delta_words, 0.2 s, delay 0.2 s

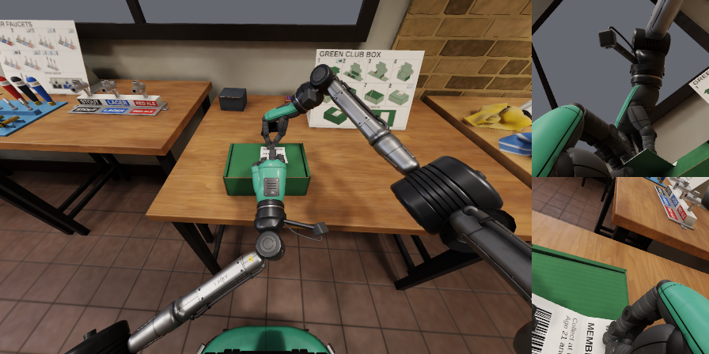R 18 336 454, -12 98 -18, -94 -5 35, 0, tips 17 43 124, 25 51 126, 6 47 123, -10 42 59, -22 40 53. L 24 323 357, -1 39 92, 0 92 -39, 0, tips 15 -41 124, 24 -52 125, 7 -52 125, -10 -43 56, -22 -42 51. Base. Head 0 34. Camera 434, 0 73 68, 100 0 0

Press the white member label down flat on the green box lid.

R right 1 down 8 away 3 tipaway 0 open 1t499510496i498494497m500499500r499501497l500501498 L right 0 tipaway 0t500491497i499504498m499505497r500500500l500500500 E500500
